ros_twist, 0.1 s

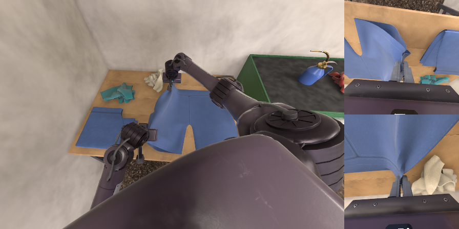R 674 -384 862, 32 -22 -92, 57 82 0, 5. L 394 -76 934, 35 -23 -91, 56 83 0, 6. Base. Head -32 57. Camera 115 -39 1510, 46 -28 -84, -52 -85 0

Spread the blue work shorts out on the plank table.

right_twist: {linear: {x: 0.005, y: 0.005, z: 0.006}, angular: {x: 0.00, y: 0.00, z: 0.00}}
right_gripper: {position: 0.003}
left_twist: {linear: {x: 0.000, y: 0.000, z: 0.000}, angular: {x: 0.00, y: 0.00, z: 0.00}}
left_gripper: {position: 0.005}
cmd_vel: {linear: {x: 0.000, y: 0.000}, angular: {z: 0.00}}
head: {pan: 0.00, tilt: 0.00}
